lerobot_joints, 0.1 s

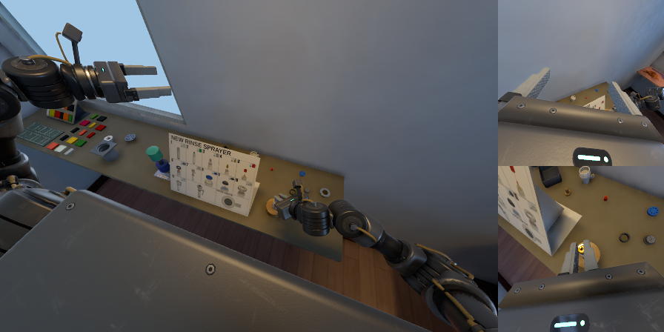R joints 36 25 -70 120 -39 -62 -102, 425 9 993, 49 50 -72, 72 -70 0, 11. L joints 1 64 48 134 -67 10 -83, 447 396 1381, 79 -57 -25, -59 -81 -2, 110. Torso joints 916. Camera 119 26 1602, 55 20 -81, 34 -94 0
{"right_j1.pos": 35.5, "right_j2.pos": 24.5, "right_j3.pos": -70.2, "right_j4.pos": 120.3, "right_j5.pos": -38.9, "right_j6.pos": -61.9, "right_j7.pos": -101.8, "right_grip.pos": 10, "left_j1.pos": 1.5, "left_j2.pos": 64.4, "left_j3.pos": 48.3, "left_j4.pos": 134.3, "left_j5.pos": -66.7, "left_j6.pos": 10.0, "left_j7.pos": -83.3, "left_grip.pos": 100, "t1.pos": 915.7}

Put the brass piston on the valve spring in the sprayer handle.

{"right_j1.pos": 35.4, "right_j2.pos": 24.2, "right_j3.pos": -70.4, "right_j4.pos": 119.2, "right_j5.pos": -37.1, "right_j6.pos": -61.5, "right_j7.pos": -103.7, "right_grip.pos": 8, "left_j1.pos": 1.5, "left_j2.pos": 64.4, "left_j3.pos": 48.3, "left_j4.pos": 134.2, "left_j5.pos": -66.7, "left_j6.pos": 10.0, "left_j7.pos": -83.3, "left_grip.pos": 100, "t1.pos": 915.7}
